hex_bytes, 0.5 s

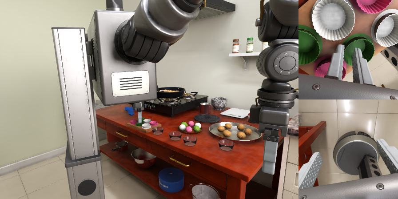R 264 227 387, 0 100 1, -56 1 -83, 92. L -78 409 1199, -1 97 -23, -7 -23 -97, 16. Base. Camera 451, -1 21 98, 100 4 0

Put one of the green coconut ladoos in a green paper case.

800800800800800800296A9C89461287C8006618A6800800800
